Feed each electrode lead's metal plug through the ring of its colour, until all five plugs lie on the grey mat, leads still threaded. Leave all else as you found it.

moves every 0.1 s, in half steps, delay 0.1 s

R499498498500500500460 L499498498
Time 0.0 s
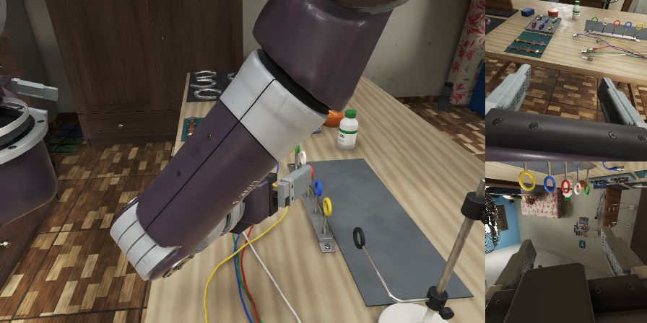C530 R508565358553523582415517550094e513495309 L398563419592532524522511403094e332481427

R500500503497498497460
R501502507492496494460
R500506516484490485460 L500500500
R503510524473482476468
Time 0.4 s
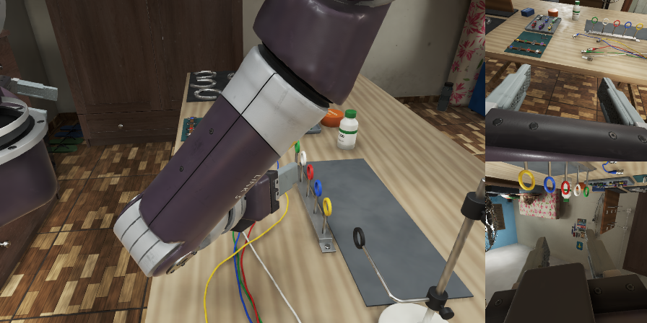C530 R508566360552524582415522548039e513494311 L398563419592532524522511403094e332480427

R503512534467478468500
R503512537463476464500
R503510540460472461500
R502508541463472461500
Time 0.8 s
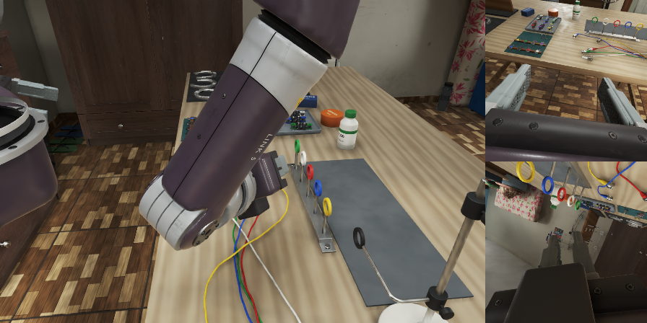C530 R509569367545533583418552524021e512489321 L398563419592532524522511403094e332481427

R502508541464472459500
R502508541464472459500
R503508543464472459500
R501506544464470459500
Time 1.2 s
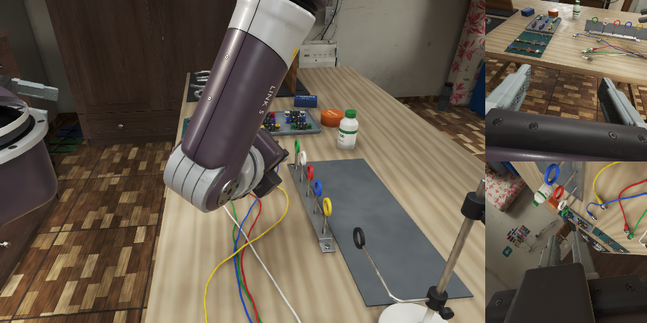C530 R510571376539542582436576492021e508483334 L398563419592532524522511403094e332481427

R501506544464470459500
R500504543466470458500
R500504543467470460500
R500504543467468460500
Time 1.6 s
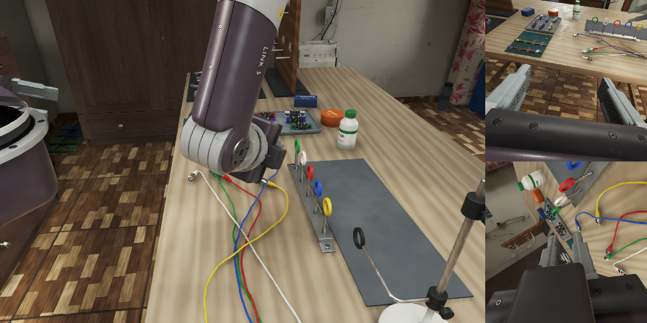C530 R510572386536551578467585460021e501477345 L398563419592532524522511403094e332481427

R500506543467468460500
R501506544467468460500
R500506543466468461500
R502504541466468461500
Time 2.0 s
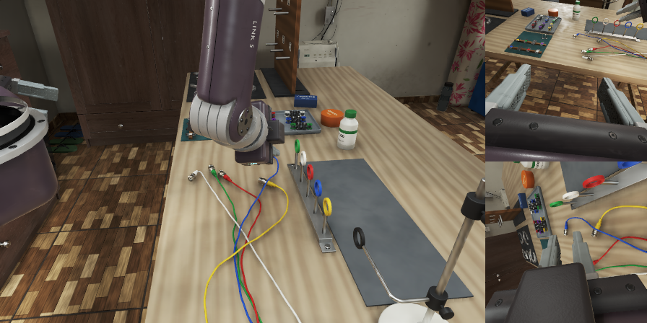C530 R510574396535558573505577436021e494473354 L398563419592532524522511403094e332481427

R500504540467466462500
R500506540466464464500
R500506537466464464500
R502506536466464464500
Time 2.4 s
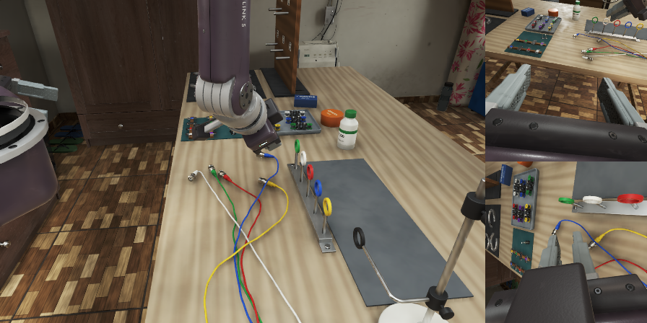C530 R510576405535566566542553426021e487470360 L398563419592532524522511403094e332481427

R502508536465464467500
R503510534465462469500
R504510531466460471500 L500498497
R502512530466458471500
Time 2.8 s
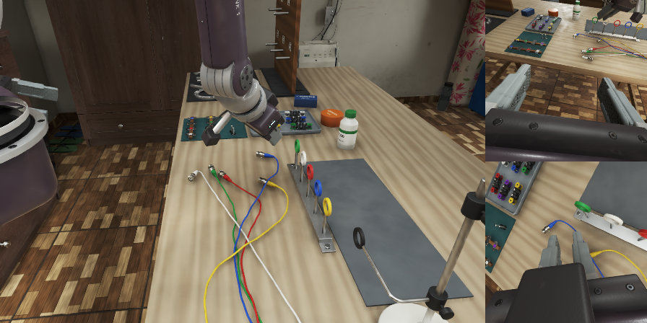C530 R511578413535573558571520432021e482469365 L398563419592532524522511403094e332481427

R502512530468456472500
R502514527468454475500
R503514524469452477500
R501514523470452478500
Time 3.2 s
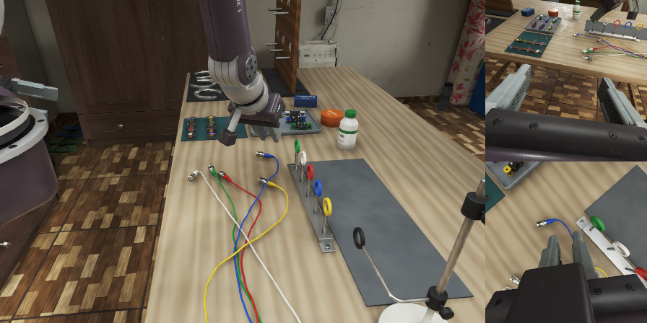C530 R512582420532580551590490458021e480471369 L398563419592532524522511403094e332481427

R501516523472452480500
R503516521472448480500
R504516520474448480500
R505516517476448481500
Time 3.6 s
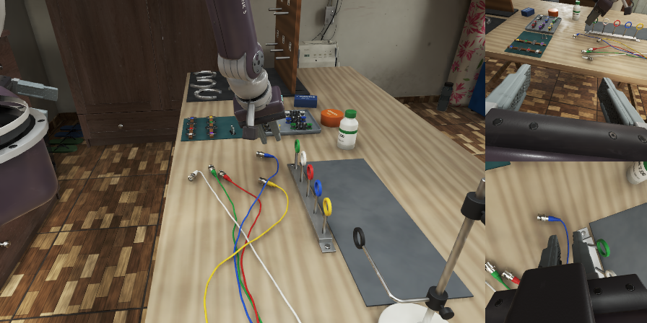C530 R512585425527586544596471498021e480474372 L398563419592532524522511403094e332481427

R506518516474448483500
R508518515474446483500
R506516513476446484500
R505516512475446487500
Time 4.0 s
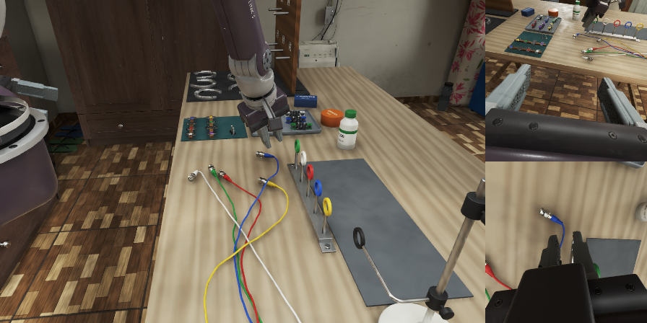C530 R513590429523590537584462540021e481480374 L398563419592532524522511403094e332481427

R506516510477446489500
R505516509478444490500
R504514507481446490500
R502512506482450492500
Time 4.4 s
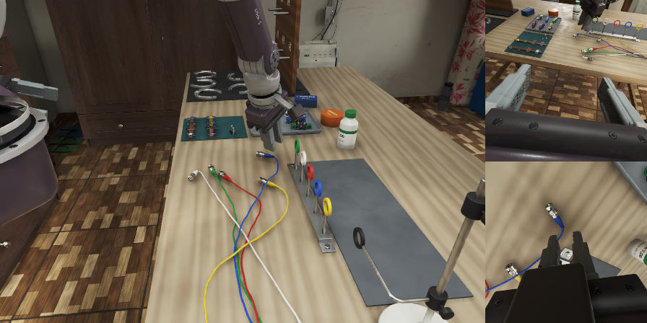C530 R514594432517594529557467575021e482486376 L398563419592532524522511403094e332481427

R501508504486460493500
R500504503492474497500
R500500500496486498500
hold
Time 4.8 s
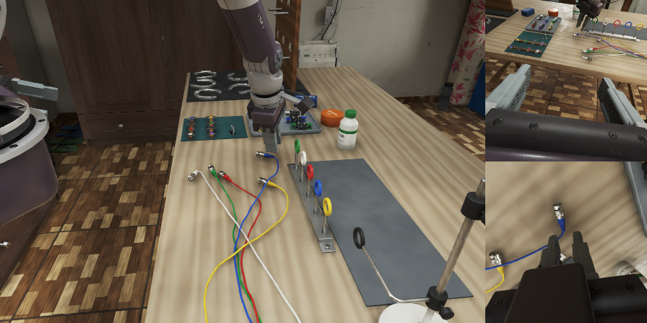C530 R514595433514596524534472590021e482490378 L398563419592532524522511403094e332481427

hold
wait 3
R500498494
hold
hold
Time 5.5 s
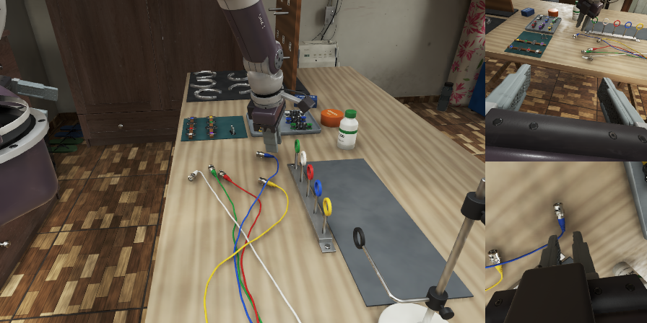C530 R515595433514596524533473590021e482490378 L398563419592532524522511403094e332481427

hold
R500504500
R498512504500498500500
R498524504
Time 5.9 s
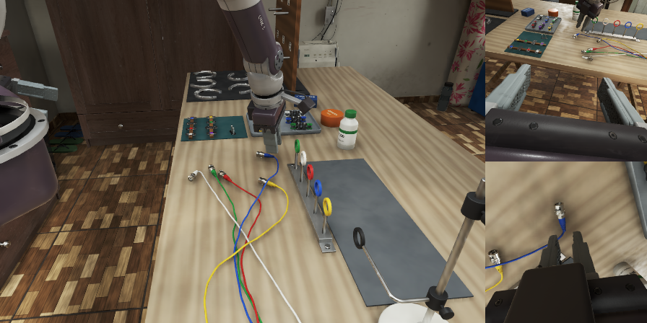C530 R514596433514596524533473590021e482491378 L398563419592532524522511403094e332481427

R500532506500498500500
R500528503
R500518500
R502508499
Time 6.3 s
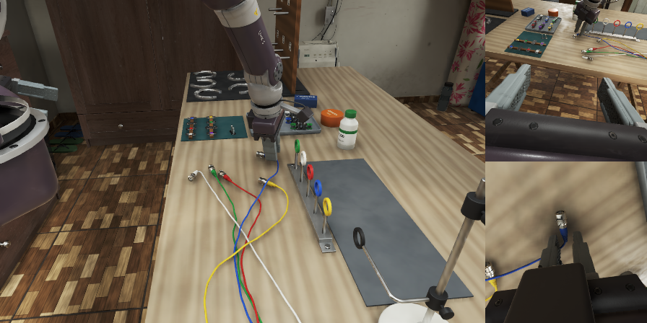C530 R514602434514596523532473591021e482497378 L398563419592532524522511403094e332481427

hold
hold
hold
hold
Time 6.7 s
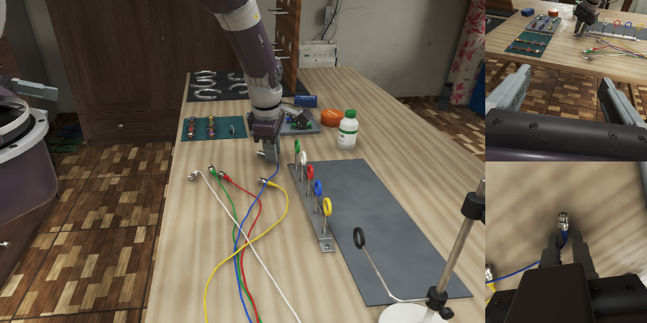C530 R515603434514596524532473591021e482499379 L398563419592532524522511403094e332481427

R499498498
R499498498500500500479
hold
hold
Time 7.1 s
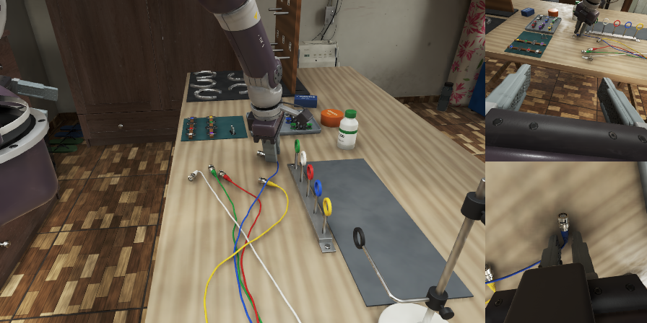C530 R514603435514596524532473591009e482499379 L398563419592532524522511403094e332481427

hold
hold
hold
R500488497503504500500
